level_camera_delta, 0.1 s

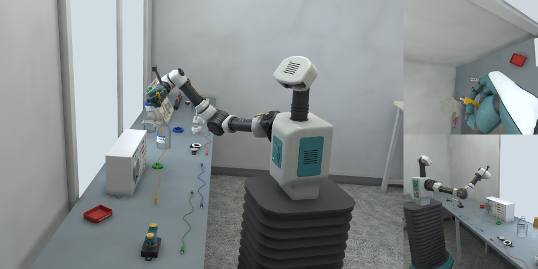R -161 408 1702, 37 -15 -91, -77 50 -40, 1, tips 17 34 106, 19 55 108, 6 45 62, -10 43 56, -22 42 51. Base. Camera 896, 2 32 95, 100 -5 0

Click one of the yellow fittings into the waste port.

R500525542504502497499t501512492i504483488m500501500r500500500l500500500 B500500500
